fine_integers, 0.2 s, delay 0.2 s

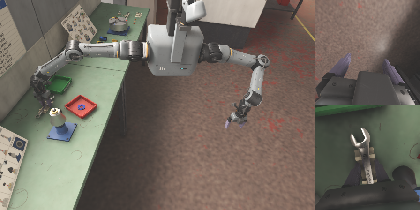R 65 -864 917, 0 0 -100, 21 98 0, 40. L 298 444 917, 0 0 -100, 0 -100 0, 94. Base. Camera 1147 -259 2043, -68 12 -72, 9 99 8
6450,-86378,91704,-3297,-31231,-62,4019,29768,44427,91715,-31413,4,0,9400,0,0,0

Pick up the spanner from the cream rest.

6472,-86419,91742,-3290,-31160,25,18,29760,44387,91722,-31416,3,0,9400,2,-6,5
